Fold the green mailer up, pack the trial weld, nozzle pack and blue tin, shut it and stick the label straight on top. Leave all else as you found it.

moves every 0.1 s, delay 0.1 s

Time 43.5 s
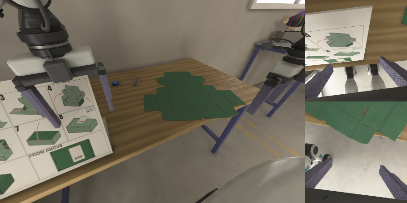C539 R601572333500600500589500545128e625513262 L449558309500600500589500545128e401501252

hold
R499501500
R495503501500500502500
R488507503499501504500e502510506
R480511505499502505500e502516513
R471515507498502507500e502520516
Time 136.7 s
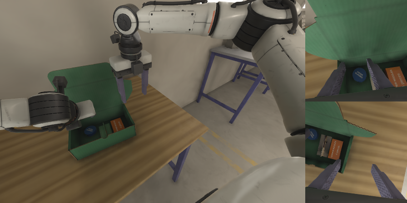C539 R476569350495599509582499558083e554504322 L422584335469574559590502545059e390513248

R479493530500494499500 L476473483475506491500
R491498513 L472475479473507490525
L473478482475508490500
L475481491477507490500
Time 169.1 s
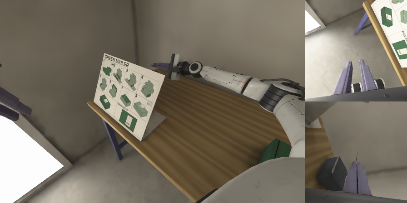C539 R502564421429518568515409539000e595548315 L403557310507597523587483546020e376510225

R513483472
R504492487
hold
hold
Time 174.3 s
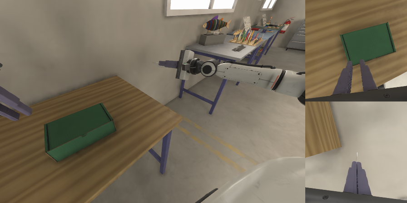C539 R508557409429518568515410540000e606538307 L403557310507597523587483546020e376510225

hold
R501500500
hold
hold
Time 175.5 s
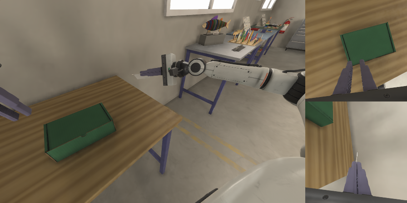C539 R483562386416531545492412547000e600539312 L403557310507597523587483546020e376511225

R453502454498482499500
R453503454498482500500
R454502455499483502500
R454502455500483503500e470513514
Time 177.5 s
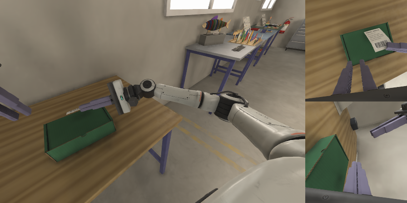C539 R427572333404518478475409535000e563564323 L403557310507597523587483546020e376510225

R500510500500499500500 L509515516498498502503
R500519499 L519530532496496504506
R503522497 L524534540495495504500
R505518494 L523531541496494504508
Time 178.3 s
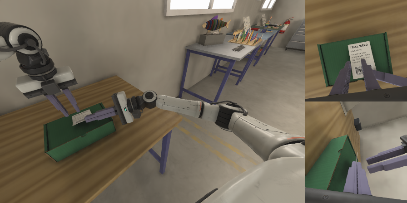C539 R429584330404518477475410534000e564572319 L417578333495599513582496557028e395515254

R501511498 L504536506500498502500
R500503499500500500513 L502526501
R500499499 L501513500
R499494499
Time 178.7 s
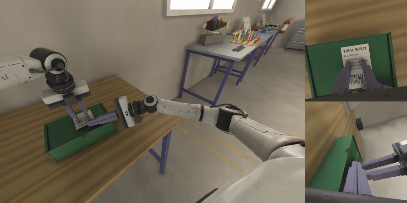C539 R430590330404518477475410534000e565574318 L420593338491599511580500560028e400522260

hold
hold
R500499499
hold
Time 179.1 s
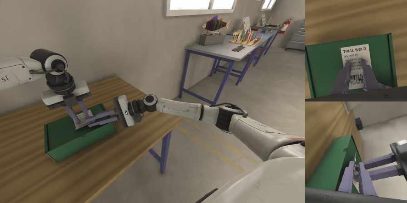C539 R430589330404518477475409534013e565573319 L420593337492599511580500559028e400522259

hold
hold
R504500496
R507500491
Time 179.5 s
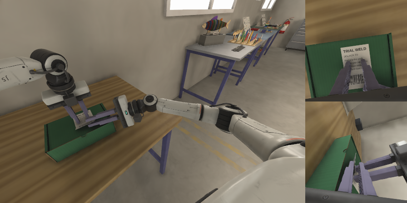C539 R430588330404518477475409534013e565573318 L420593338491599511580500559028e400522260

R509500488
R510499489500500498500 L499505501
R518492495502500488500e517468511 L494498507
R526486502505502478500e518445518 L489492513
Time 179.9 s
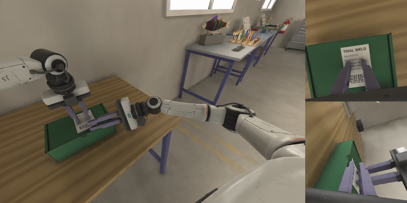C539 R435588324405521477472410534013e570572318 L420593338492599511580500559028e400522260

R534487505506503473500e518439515 L488497515
R540493504506504471500 L489509514
R544497505506505471500 L493511510
R545499505506506471512 L497506503
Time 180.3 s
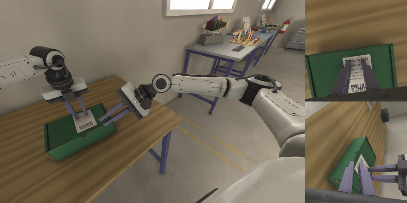C539 R450583326420559486440425529013e578548324 L415593344492599511580500560028e404524263

R546501505506506471500 L503501496
R546500504507506471529 L509494488
R547496504508506471500e489467502 L518493476
R548494503508506471539e485467502 L524496468e481486483
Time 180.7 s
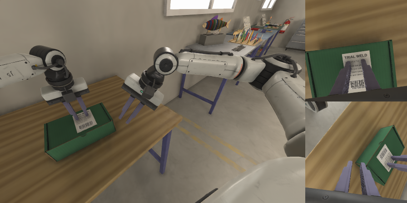C539 R471582328451587500417453530032e579533324 L418591340491599511580500559028e403523261

R548492503508506471500 L521507471
R545491504509506472500 L515513480
R529494502506504482500 L508511489
R510498500 L504508494
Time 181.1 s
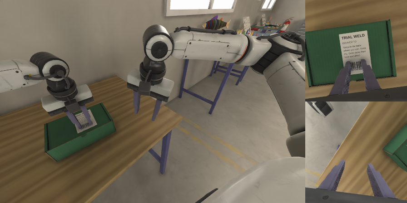C539 R490578330489598516408484535060e574521324 L426593330491599512580500560028e396520256

R502501499499500498500
hold
R499500500
hold
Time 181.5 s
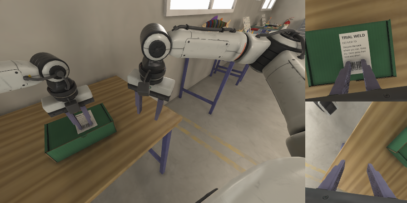C539 R492578329492598515407487535060e572519325 L426593330491599512580500560028e396519256

L501506498499500499503
L501490497
L500472494499500499516
L494465478501500500500
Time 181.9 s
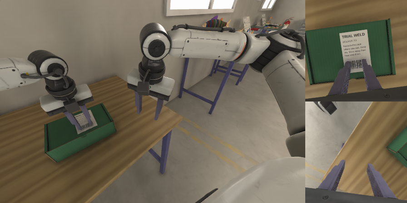C539 R492578329492599515407487535060e572519324 L426592329492599511580500559031e396519255

L489475457501500500514
L485487445501500500500
L484494441501500500500
L485494441501500499500e470496447
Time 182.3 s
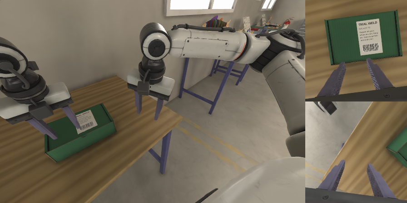C539 R492578329492599515407487535060e572519324 L421580310491599514580498559058e385512242

L486492444501500499500e476497448
L491495463
hold
L499501499
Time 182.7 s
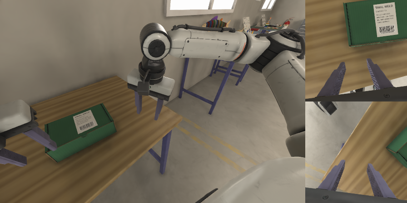C539 R492578330492598515407487535060e572519325 L416578291492598517580496559058e374512221

hold
hold
hold
hold
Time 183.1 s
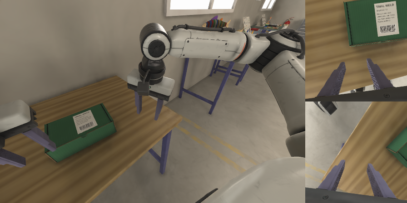C539 R492578329492598515407487535060e572519324 L416578291492598516580497559058e374512221

hold
hold
hold
hold
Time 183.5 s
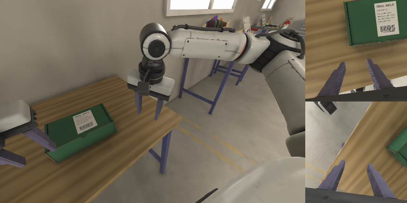C539 R492578329492598515407487535060e572519324 L416578291492598516580497559058e374512221

hold
hold
hold
hold
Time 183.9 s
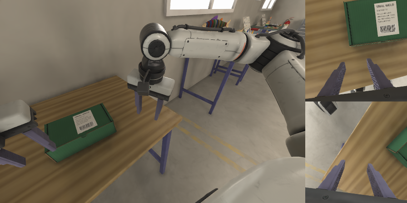C539 R492578329492598515407487535060e572519324 L416578291492598516580497559058e374512221

done
